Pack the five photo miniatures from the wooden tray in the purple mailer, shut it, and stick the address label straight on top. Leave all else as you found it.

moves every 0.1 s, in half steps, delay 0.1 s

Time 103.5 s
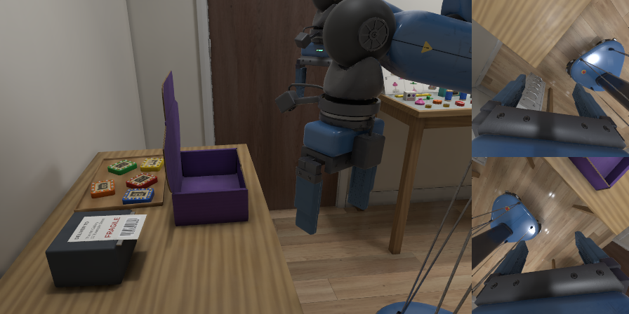C523 R547547459498600500419498558094e624513467 L528562354496600501582503557094e609513361

hold
R494492513498508506500
R481478532497518516494
R470466553495530528500
R461458567491538535495
R457452574486540536500
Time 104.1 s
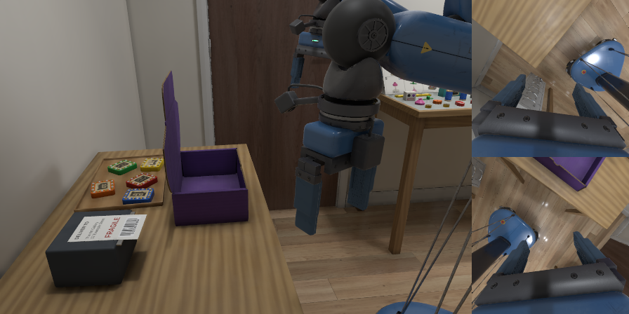C523 R542542467482598498431489571083e626513469 L528562354497600501582502557094e609513361

R457450576484542537495
R455450576481542538500
R455450574480540538500
R458448573478536537500
R460450571476534536500
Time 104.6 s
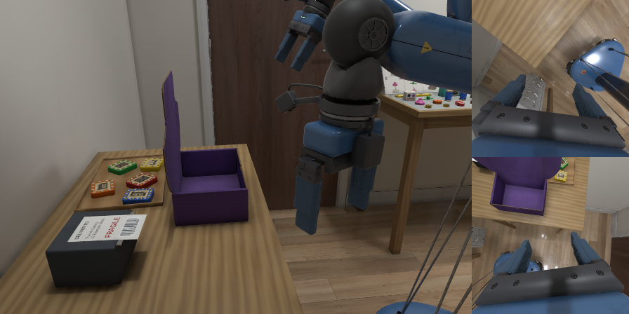C523 R530528488448585494469488594078e629514472 L528562354497600501582502557094e609513361

R467456563478528531500
R475466546483520522497
R485480527487512513497
R495492509496506507497
R499500502499502502497
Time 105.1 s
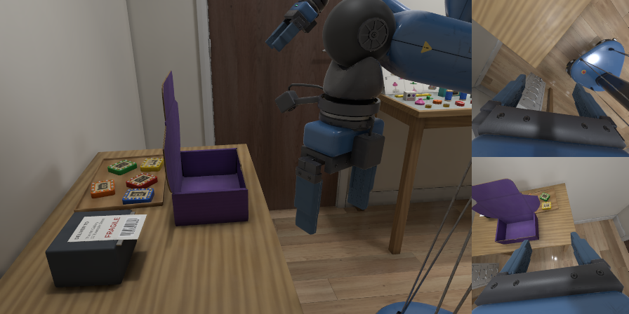C523 R522519501430571493490500600075e629513475 L528562354497600501582502557094e609513361

R501500498
hold
hold
hold
B500498501
B501494505
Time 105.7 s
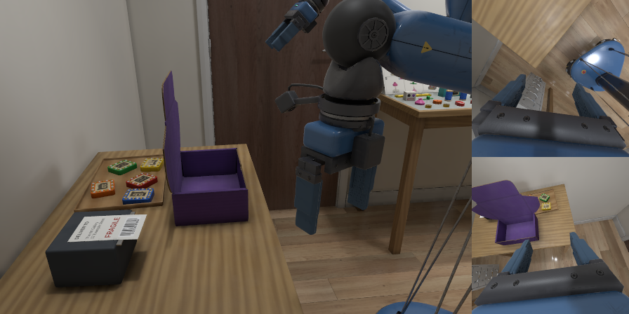C523 R522519501430571493490500600075e628513475 L528562354497600501582502557094e609513362

B503487511
B504481516
B506474520
B507469525
B508463530
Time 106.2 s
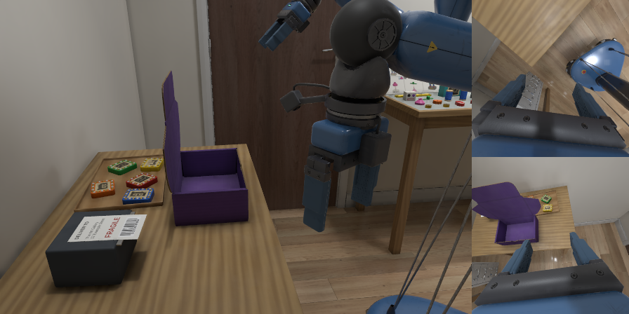C523 R516519503430571488483500599075e623513486 L532562358496600501578502562094e612513371

B509459533
B511454537
B513450541
B514445545
B514442547
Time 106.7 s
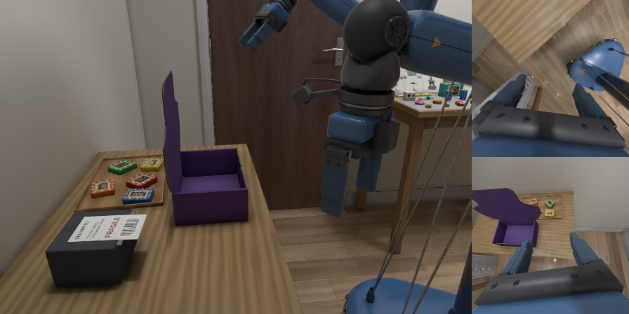C523 R503519508432571479471500596075e613513503 L538562366496600500569502572094e615513387

B515439550
B516437552
B516435554
B517434554
B517433555
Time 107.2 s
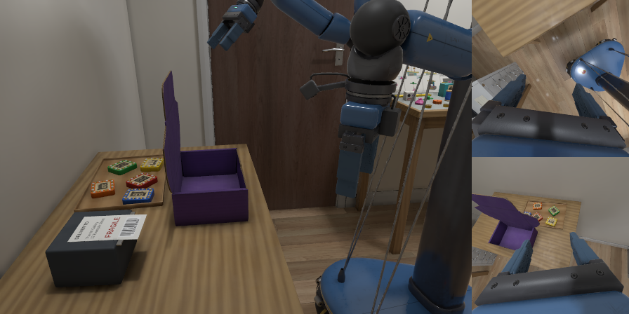C523 R480519513439571465450500587075e587513533 L545562382496600499552503586094e616513421

B517433555
B517433555
B517434554
B516436553
B515439550
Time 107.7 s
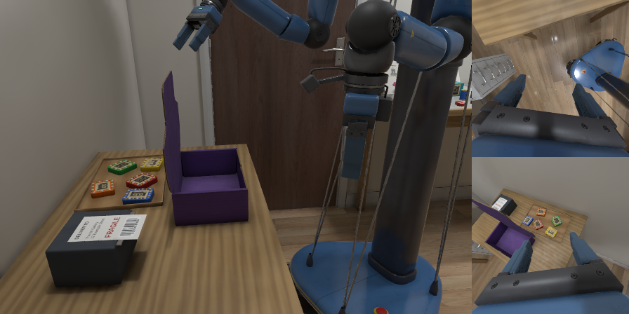C523 R457519512448571452433500574075e557513554 L548562398497600498532503595094e609513451

B514441549
B514444546
B513447543
B512451539
B510456536
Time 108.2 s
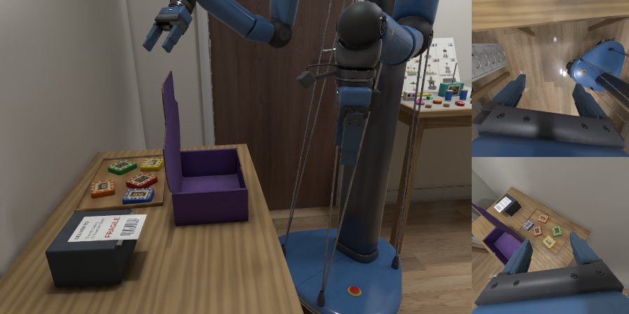C523 R438519508457571444421500561075e530513567 L548562411497600498516503599094e599513474

B509461532
B507467527
B506473523
B504478518
B503484513
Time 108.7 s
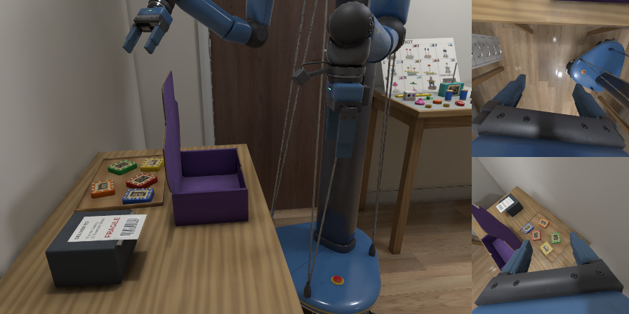C523 R428519504463571440415500553075e514513572 L548562419497600498506503600094e592513487

B502490508
hold
hold
hold
hold
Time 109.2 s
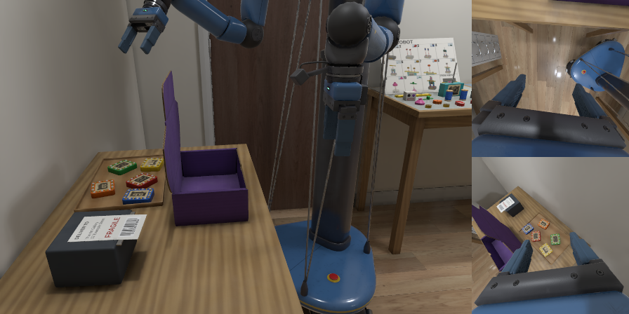C523 R427519503463571439415500552075e511513572 L548562420497600498504502600094e591513489

hold
hold
hold
hold
hold
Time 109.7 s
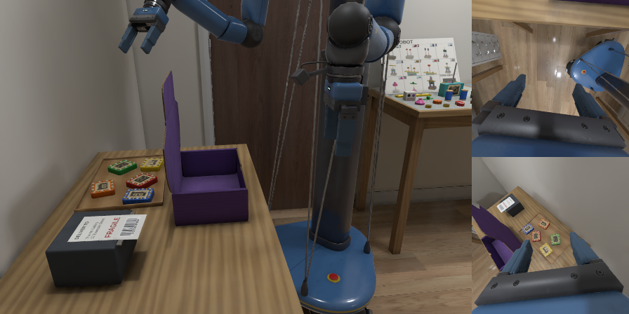C523 R427519503463571439415500552075e511513572 L547562420497600498504503600094e591513489

hold
hold
R500504500 L500504500
R499514502e500514500 L500514500e500514500
R499526502e498528499 L499526502e500530500
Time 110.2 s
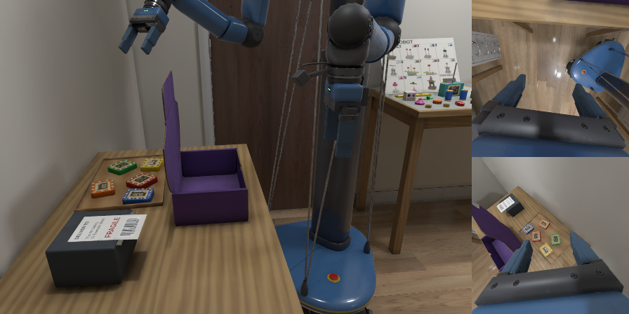C523 R427520503463571439415500552075e512515573 L548564420497600498504502600094e591514489

R500534500e498538499 L500534500e500538500
R501540498e500540500 L500540500e500540500
R501550498e504542501 L500550500e500542500
R500548500e504542501 L500548500e500542500
R499544502e502542501 L500544500e500540500
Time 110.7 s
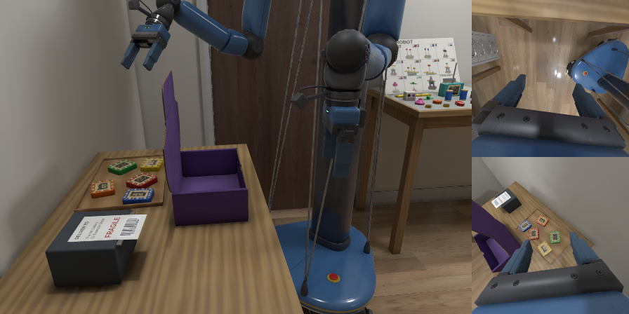C523 R427532503463571439415500552075e512523573 L548575420498600498504502600094e591523489

R499542502e500540500 L500540500e500540500
R500538500e500540500 L500536500e500540500
R500536500e500540500 L500538500e500540500
R500538500e500540500 L500540500e500540500
R502538501e500540500 L500540500e500540500
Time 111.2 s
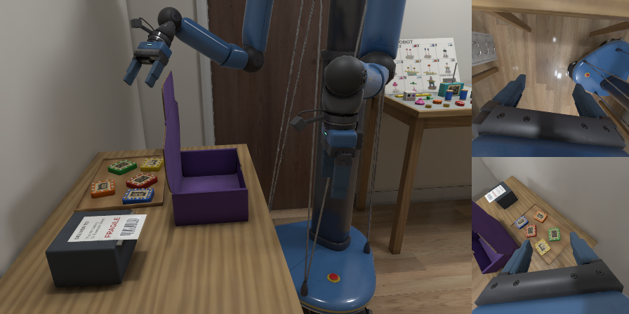C523 R427544503463571439415500552075e512537573 L548587420497600498504502600094e591537489

R502540501e500540500 L500540500e500540500
R500538500e500540500 L500536500e500540500
R500538500e500540500 L502538501e500540500
R500540500e500540500 L500540500e500540500
R500540500e500540500 L500540500e500540500
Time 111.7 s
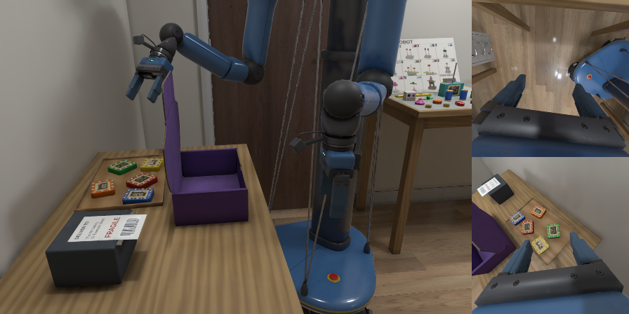C523 R427555503463571439415500552075e512548573 L548599420497600498504502600094e591548489

R500538500e500540500 L500538500e500540500
R500538500e500540500 L500538500e500540500
R500538500e500540500 L500538500e500540500
R500538500e500540500 L500538500e500540500
R500538500e500540500 L500538500e500540500
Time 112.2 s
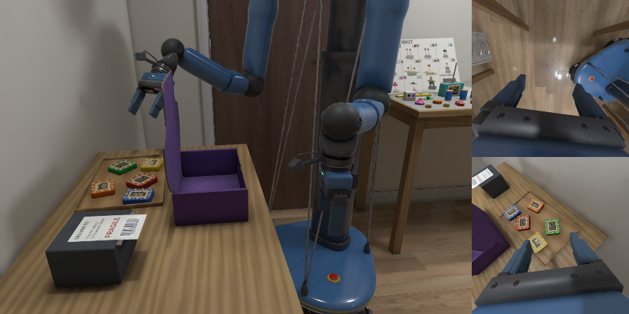C523 R427566503463571439415500552075e512560573 L548610420497600498504502600094e591559489

R500536500e498540499 L500536500e500540500
R500528500e496540499 L500528500e500540500
R500518500e496528499 L500518500e500528500
Re498512499 Le500512500
hold
